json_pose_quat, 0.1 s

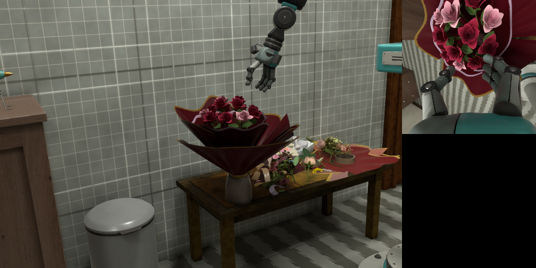R 352 486 425, 17 39 -90, 17 -91 -37, 49, tips 0 -32 122, 19 30 123, 0 31 124, -19 31 123. Camera -714 1235 604, 86 -43 -25, -46 -89 -6
{"arm": {"position": [0.352, 0.486, 0.425], "rotation": [0.195, -0.973, -0.069, -0.102], "gripper": 0.049, "thumb": [0.000, -0.032, 0.122], "index": [0.019, 0.030, 0.123], "middle": [0.000, 0.031, 0.124], "ring": [-0.019, 0.031, 0.123]}}

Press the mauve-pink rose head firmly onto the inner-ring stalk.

{"arm": {"position": [0.361, 0.494, 0.441], "rotation": [0.158, -0.942, -0.260, -0.144], "index": [0.019, 0.031, 0.123], "ring": [-0.019, 0.030, 0.123]}}
